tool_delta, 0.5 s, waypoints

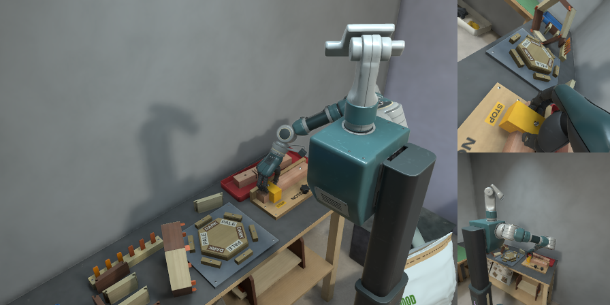R 107 1114 1294, 1 100 0, -78 0 -63, 35, tips 14 21 124, 24 71 125, 6 71 125, -10 43 56, -22 42 51. Base. Camera 1186, -3 59 81, 100 5 0

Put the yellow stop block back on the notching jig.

R503500492501501501485t507541483i498480494m500480493r500500500l501499500 B500501500
